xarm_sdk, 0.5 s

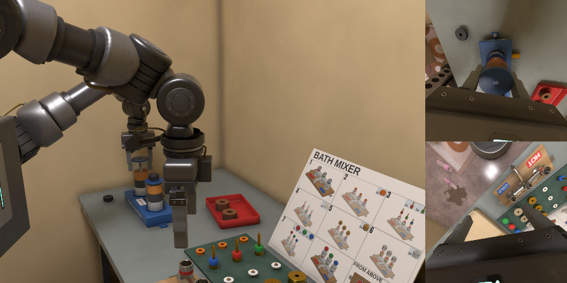R 525 -49 296, 0 0 -100, 0 100 0, 110. L 264 696 136, 0 0 -100, 97 25 0, 57. Base. Camera 623 -707 623, -7 96 -27, 100 7 -2
right.set_servo_cartesian([525.0, -49.3, 296.4, -180.0, 0.0, -180.0])
right.set_gripper_position(850)
left.set_servo_cartesian([263.9, 695.6, 135.8, -179.9, 0.2, 104.4])
left.set_gripper_position(443)
base.move(0.0, 0.0, 0.0)

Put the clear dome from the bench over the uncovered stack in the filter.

right.set_servo_cartesian([524.9, -49.7, 296.4, -180.0, 0.0, -180.0])
left.set_servo_cartesian([263.5, 696.1, 103.2, -179.9, 0.1, 104.4])
left.set_gripper_position(408)
